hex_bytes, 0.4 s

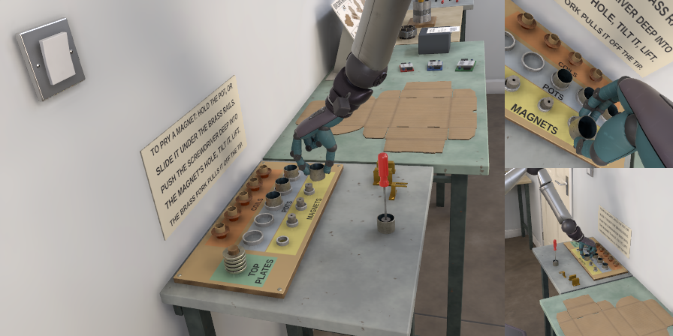R 61 488 945, 0 100 0, -93 0 36, 26, tips 15 24 124, 24 64 126, 6 67 125, -10 42 56, -22 42 51. Base. Camera 554, -7 44 89, 99 15 0

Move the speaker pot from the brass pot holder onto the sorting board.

B84A7A807800800800E1B800800800800800800800800800800800800800800800800800800
